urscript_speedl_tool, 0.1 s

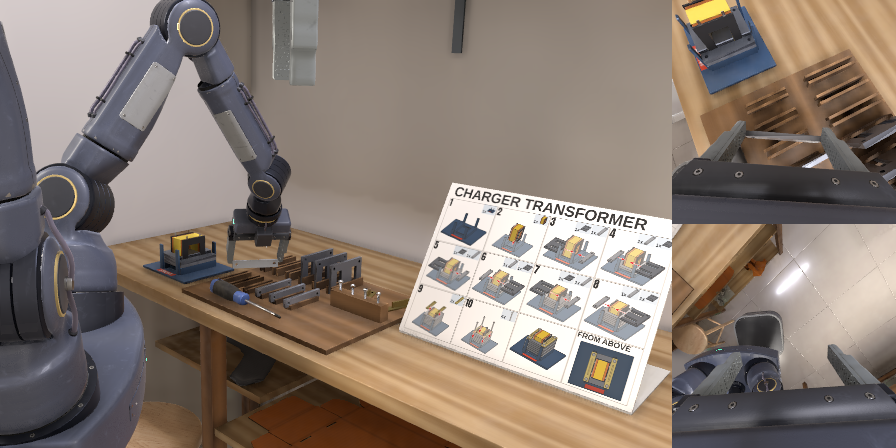R -39 12 614, 0 100 0, 20 0 -98, 110. L -158 413 1335, -18 85 50, 96 3 29, 96. Base. Camera 493, 1 25 97, 100 -3 0

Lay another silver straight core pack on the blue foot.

speedl(in_tool([0.000, 0.000, 0.000, 0.00, 0.00, 0.00]), a=5) # right
rq_move(0) # right
speedl(in_tool([0.016, -0.021, 0.003, -0.44, -0.40, 1.15]), a=5) # left
rq_move(43) # left
set_base([0.000, 0.000, 0.00])
